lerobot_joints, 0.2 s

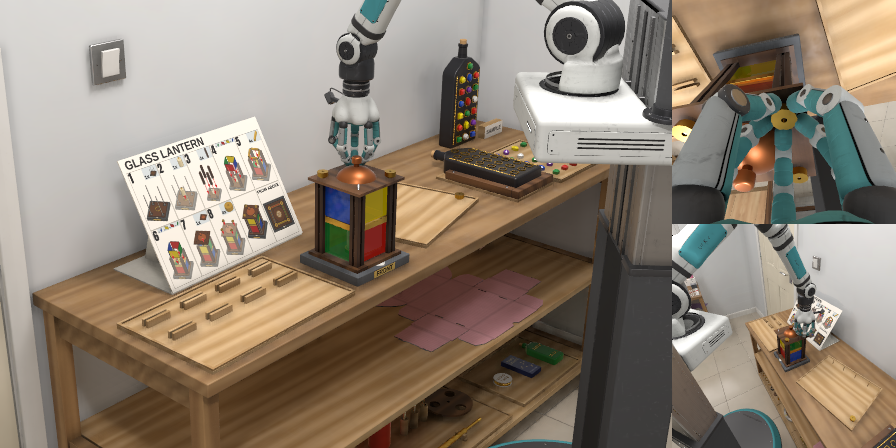R joints 35 45 105 1 30 160, 481 -296 225, 0 1 -100, -96 28 0, 20, tips 0 -18 146, 18 -6 146, 11 15 146, -11 15 146, -17 -6 147. Torso joints 860. Base. Camera 449 1872 988, 3 -92 -39, -100 -4 1
{"j1.pos": 35.4, "j2.pos": 45.3, "j3.pos": 104.7, "j4.pos": 0.6, "j5.pos": 30.1, "j6.pos": 160.2, "grip.pos": 13, "thumb_x.pos": 0.0, "thumb_y.pos": -18.0, "thumb_z.pos": 145.9, "index_x.pos": 17.8, "index_y.pos": -6.3, "index_z.pos": 146.0, "middle_x.pos": 10.8, "middle_y.pos": 14.6, "middle_z.pos": 146.2, "ring_x.pos": -11.4, "ring_y.pos": 14.6, "ring_z.pos": 146.2, "little_x.pos": -17.4, "little_y.pos": -5.6, "little_z.pos": 146.9, "t1.pos": 860.4, "forward.pos": 0.0, "left.pos": 0.0, "turn_left.pos": 0.0}

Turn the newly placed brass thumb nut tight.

{"j1.pos": 35.4, "j2.pos": 45.2, "j3.pos": 104.7, "j4.pos": 0.6, "j5.pos": 30.3, "j6.pos": 167.2, "grip.pos": 13, "thumb_x.pos": 0.0, "thumb_y.pos": -18.4, "thumb_z.pos": 145.5, "index_x.pos": 18.2, "index_y.pos": -6.0, "index_z.pos": 145.8, "middle_x.pos": 11.2, "middle_y.pos": 13.8, "middle_z.pos": 145.8, "ring_x.pos": -11.4, "ring_y.pos": 14.6, "ring_z.pos": 145.2, "little_x.pos": -17.2, "little_y.pos": -5.6, "little_z.pos": 146.4, "t1.pos": 860.4, "forward.pos": 0.0, "left.pos": -0.1, "turn_left.pos": 0.0}
